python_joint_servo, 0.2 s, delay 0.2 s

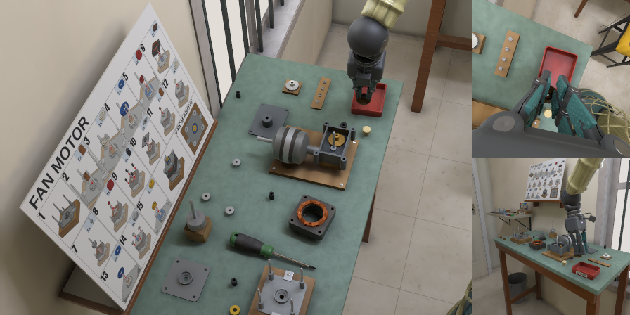R joints 122 39 32 121 -92 -62 -23, 616 -282 94, 2 -26 -97, -100 -8 0, 13. Torso joints 718. Camera 446 786 1278, 27 -53 -80, -93 -34 -9
arm.servo_j([2.127, 0.689, 0.564, 2.112, -1.610, -1.074, -0.408])
arm.gripper.move(0.013)
torso.move(0.718)

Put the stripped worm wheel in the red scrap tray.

arm.servo_j([2.127, 0.739, 0.516, 2.117, -1.663, -1.051, -0.440])
arm.gripper.move(0.007)
